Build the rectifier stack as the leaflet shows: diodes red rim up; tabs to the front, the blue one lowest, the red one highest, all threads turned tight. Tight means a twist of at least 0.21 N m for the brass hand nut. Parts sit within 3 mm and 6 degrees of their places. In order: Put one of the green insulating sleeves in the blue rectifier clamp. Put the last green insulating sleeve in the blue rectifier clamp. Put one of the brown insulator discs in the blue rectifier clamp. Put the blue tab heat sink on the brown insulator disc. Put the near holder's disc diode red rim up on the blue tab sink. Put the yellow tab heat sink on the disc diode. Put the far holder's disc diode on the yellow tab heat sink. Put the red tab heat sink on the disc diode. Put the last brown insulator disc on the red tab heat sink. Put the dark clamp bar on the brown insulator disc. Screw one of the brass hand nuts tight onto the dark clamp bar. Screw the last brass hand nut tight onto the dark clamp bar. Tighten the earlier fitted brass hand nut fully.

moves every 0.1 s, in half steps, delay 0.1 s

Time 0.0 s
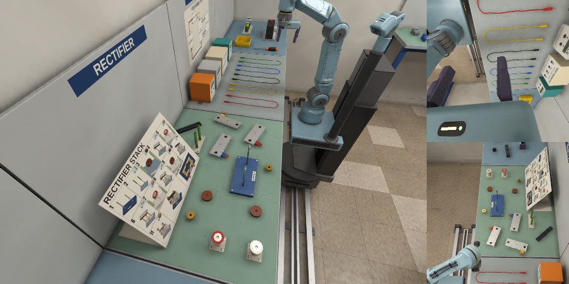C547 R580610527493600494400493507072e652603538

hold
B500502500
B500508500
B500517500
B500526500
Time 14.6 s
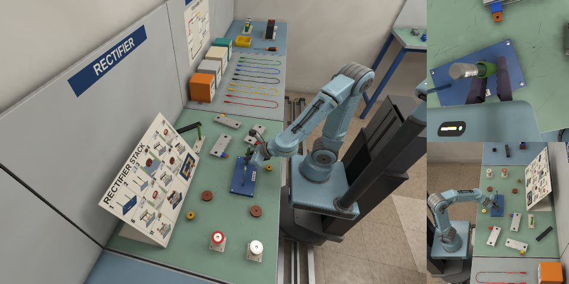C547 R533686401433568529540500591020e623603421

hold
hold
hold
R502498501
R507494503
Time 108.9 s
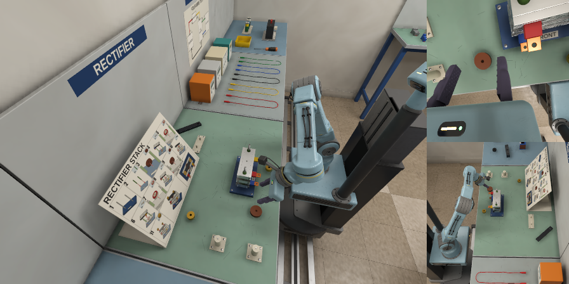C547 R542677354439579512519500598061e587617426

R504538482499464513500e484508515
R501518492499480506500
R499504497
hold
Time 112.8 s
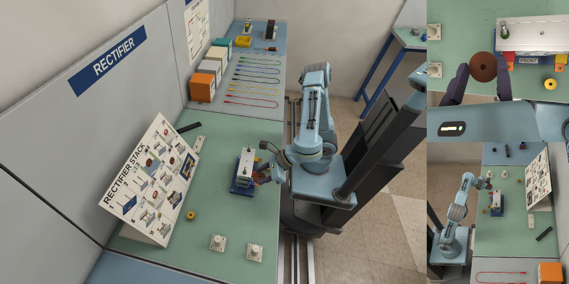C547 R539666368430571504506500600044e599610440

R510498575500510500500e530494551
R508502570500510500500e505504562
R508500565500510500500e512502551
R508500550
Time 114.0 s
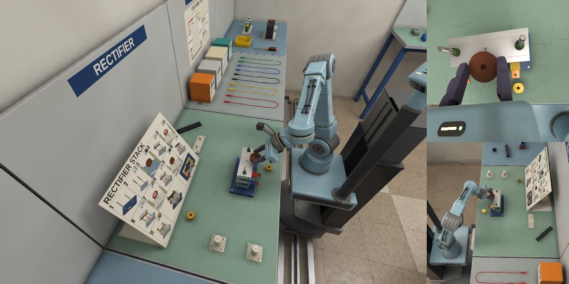C547 R538667389430571511516500599044e608608455

R462518502
R479518503
R493518501
R497516501
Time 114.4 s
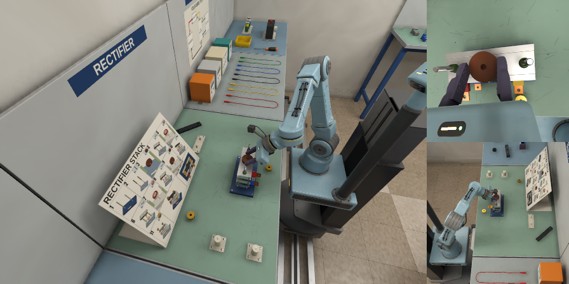C547 R531671390430571511516500599044e603610454

R500510500
hold
hold
R500500500500500500500
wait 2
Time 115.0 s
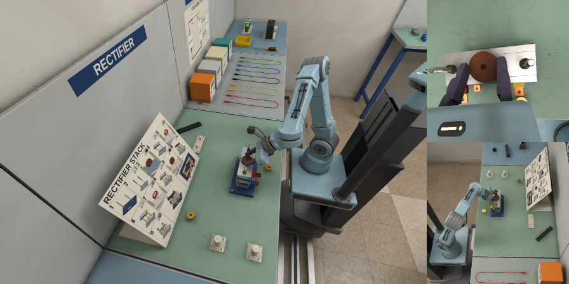C547 R531672390430570511516501599044e602610454

hold
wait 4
R500500500500500500514
hold
hold
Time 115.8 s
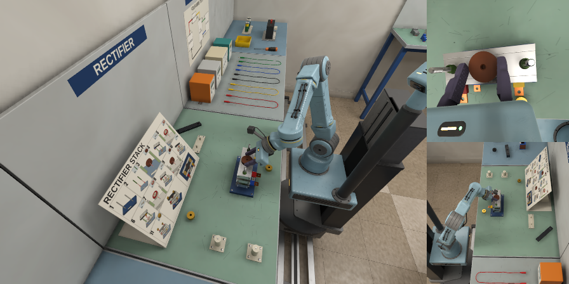C547 R531672390430570511516501599051e602610454

hold
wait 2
R503500503
R506496505
R523478502499502497500
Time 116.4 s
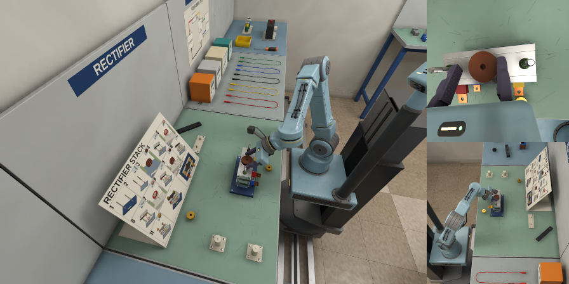C547 R531672390430570511516501599058e603610454

R538464498500504496487
R551460499497518483500
R556466503492534465500
R557472504482550452500e499498482
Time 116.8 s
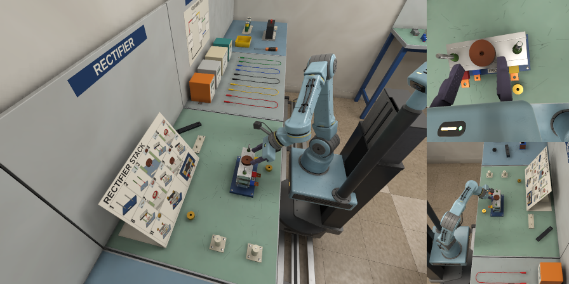C547 R539665390435574514522501598050e609608454

R553480509476562447500e487502485
R533486519474574455500e483504488
R510488531477584468500e484504493
R480492548480598480500e482506496
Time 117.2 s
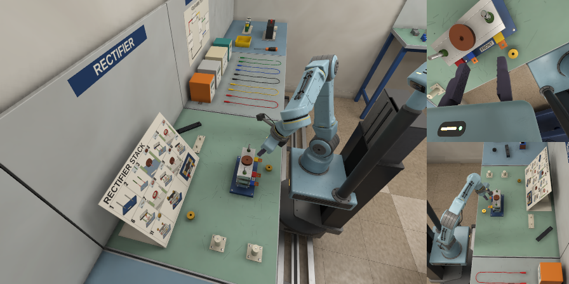C547 R549660393472594520562502578045e608608451

R459496561486608492500e476508500
R448500566495608498500e466512502
R443500568498606499500e459516503
R439500567500604500500e454520505
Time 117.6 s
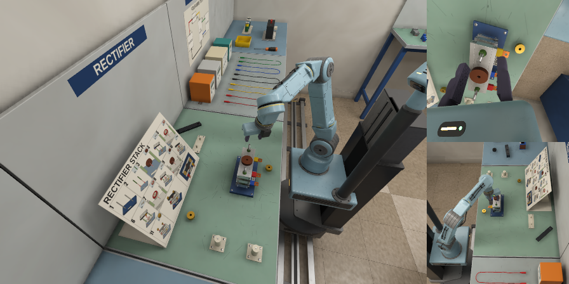C547 R542659405497598520599500513045e603609451

R439500567502604501500e450524508
R438502564502604501500e449526512
R440502565500602500500e450528514
R438502564500602500500e450530514
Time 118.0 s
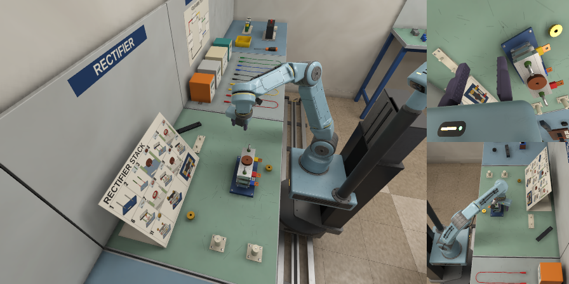C547 R529659419513598516578500438045e592614453

R439502562500602500500e451532515
R437502561501604498500e449536516
R436502563501604498500e449540516
R437508557501602498500e449542516
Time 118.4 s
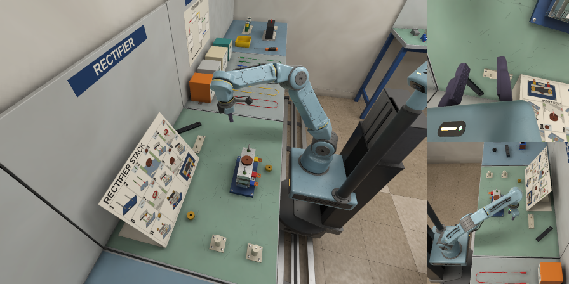C547 R515659433521598502511500401045e581622456

R436514554500602496500e448548518
R435520552497602492500
R434526549493602492500
R431534546488602492500e454554519
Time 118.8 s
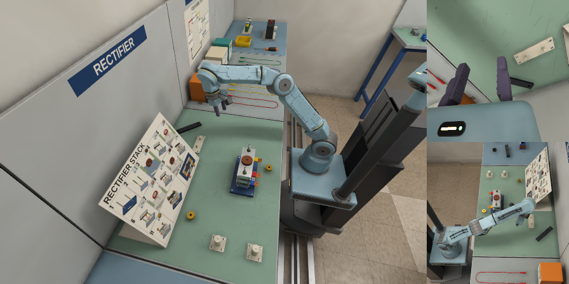C547 R501662445520597485438500421045e570632460

R433538542485598493500e464542512
R434538538485594495500e479530512
R440534534486586498500e492520523
R441534533487582501500
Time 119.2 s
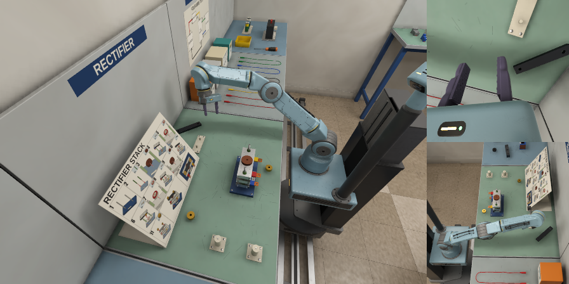C547 R486670455506593465401500485045e562642463

R441534533485578504500
R442530535486578507500
R441532537487580509500
R439534538489584510500
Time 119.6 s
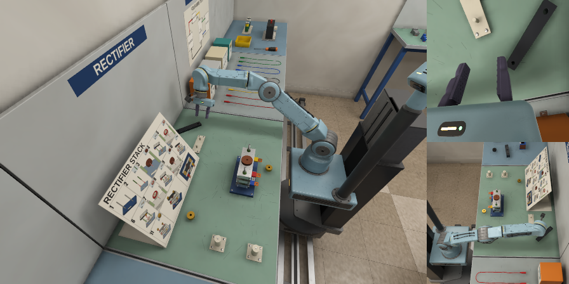C547 R473677462480589459410501544045e563643469

R443530538491578511500e513480491
R455524530493562510500e507484485
R473514521496540509500e505488489
R490506508500518504500e504494495
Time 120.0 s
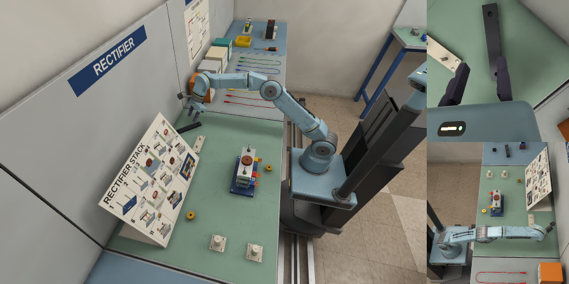C547 R461684470454584471447501585045e565641468

Re503496497
hold
R500500500
R500500500
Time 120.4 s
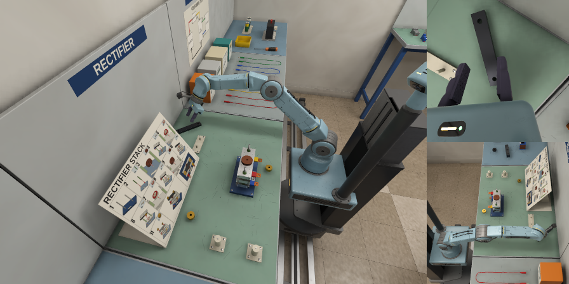C547 R460684471450583475455500589045e565640468

R499508497500498500500
R498520495
R497536492500496500500
R494546489500494500500
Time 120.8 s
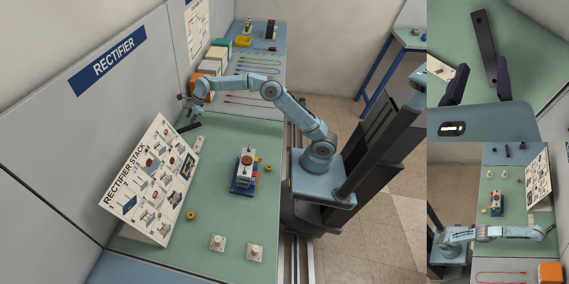C547 R460687471451583474453500589045e565640468

R491546487
R491540487500498500500
R490530489
R489522491
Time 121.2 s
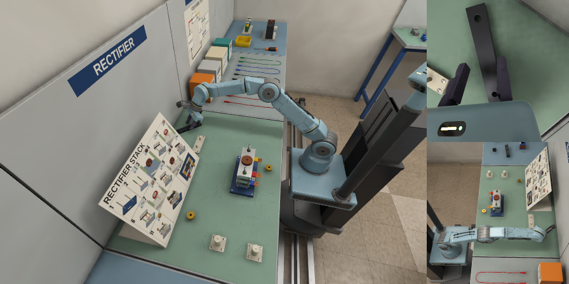C547 R458697468451583473451500587045e563643468

R493514492
R500506496
R503502497
hold
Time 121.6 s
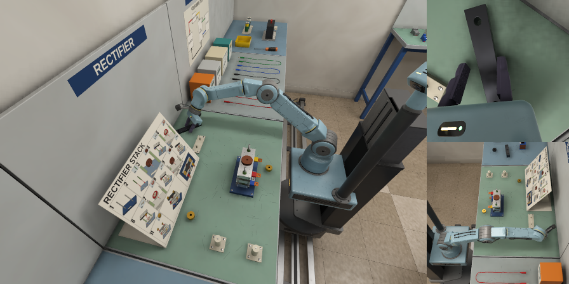C547 R457699466451583473451500587045e561645468

R500500500
R500500500500500500460
R500500500500500500460
R500500500500500500460
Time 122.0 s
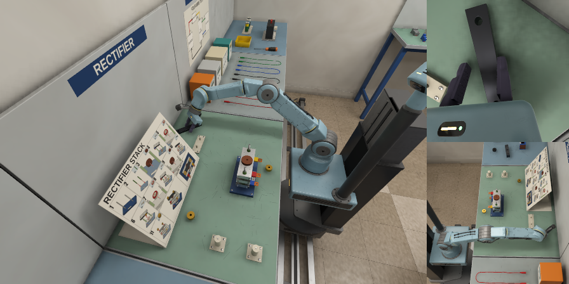C547 R457699466451583473451500587039e561644467

R500500500500500500467
hold
hold
hold
